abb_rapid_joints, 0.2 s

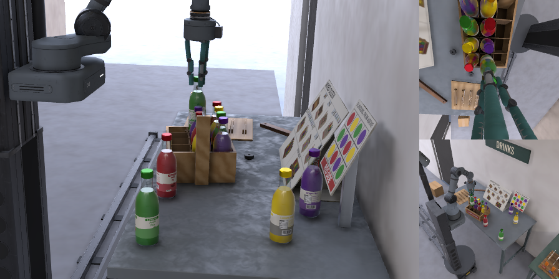R joints -65 50 21 113 -14 55 34, 443 226 255, -1 0 -100, -55 -83 0, 29. Torso joints 820. Base. Camera 660 -1590 660, -9 95 -31, 99 11 3
MoveAbsJ [-65.0,50.2,20.8,112.6,-14.3,54.6,33.7], vmax, fine, tool0;
g_MoveTo 28.7;
Set_torso [820.5];
Set_base [0.0,0.0,0.0];

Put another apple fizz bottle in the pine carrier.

MoveAbsJ [-65.3,50.6,22.1,113.4,-13.5,52.0,34.3], vmax, fine, tool0;
g_MoveTo 0.0;
